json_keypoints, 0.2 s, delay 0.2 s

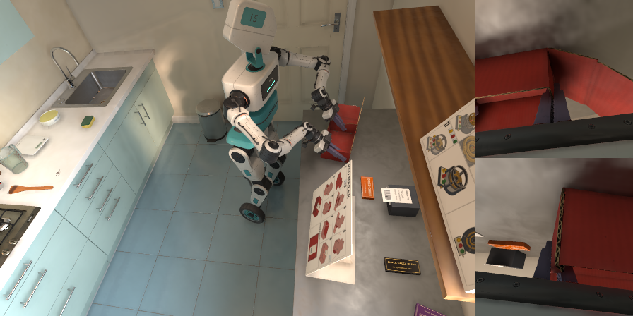R 577 -96 34, 79 6 -60, -7 100 1, 10. L 519 119 34, 59 4 -81, -7 100 0, 2. Base. Camera 764 -1188 1279, -43 53 -73, 87 47 -17
{"right": {"points": [482.0, -103.5, 106.9, 578.4, -110.6, 34.3, 576.2, -80.9, 34.6]}, "left": {"points": [448.5, 113.7, 130.7, 518.2, 130.0, 33.7, 519.8, 107.7, 33.7]}, "base": [0.0, 0.0, 0.000]}

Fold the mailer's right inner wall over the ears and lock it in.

{"right": {"points": [482.8, -105.0, 87.4, 581.5, -110.8, 17.9, 579.0, -81.9, 17.9]}, "left": {"points": [448.1, 113.2, 129.1, 517.6, 127.6, 31.8, 518.8, 107.6, 31.8]}, "base": [0.0, -0.1, 0.000]}
